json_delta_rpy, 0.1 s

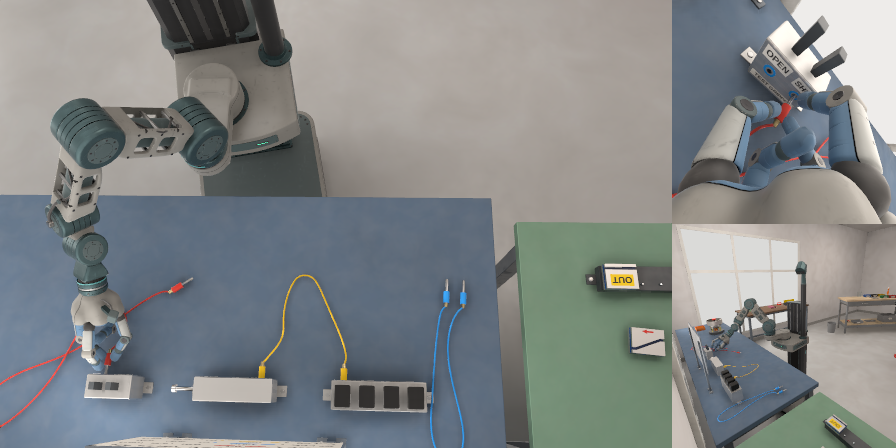R 643 -311 43, 77 -14 -62, -17 -98 0, 8, tips 0 -18 158, 37 0 158, 0 9 156, 24 0 99. Base. Camera 833 244 1292, -31 0 -95, 16 99 -5

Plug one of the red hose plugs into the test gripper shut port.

{"arm": {"position": {"x": -2.8, "y": 2.1, "z": -1.3}, "rotation": {"roll": -0.2, "pitch": 0.3, "yaw": -0.3}, "grip": 0.00}}
